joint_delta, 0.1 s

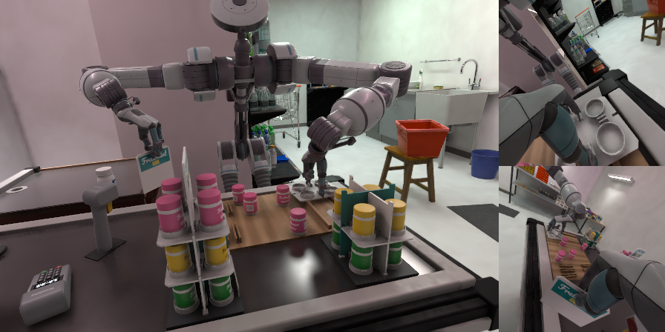R joints 109 112 -91 137 110 -46 -36, 402 -402 224, 5 7 -100, 64 76 8, 0, tips 22 48 153, 29 68 154, 6 67 154. L joints 106 45 -104 110 110 -88 -115, 503 167 48, 1 1 -100, 100 5 1, 61, tips 21 -1 154, 21 -111 155, 9 -54 89. Torso joints 454. Camera 1427 -241 469, -93 17 -31, 20 98 -7

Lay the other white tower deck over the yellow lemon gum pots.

Rt501515494i500490496m501494497 L502501501502502498501485t500484501i501516501m500500496
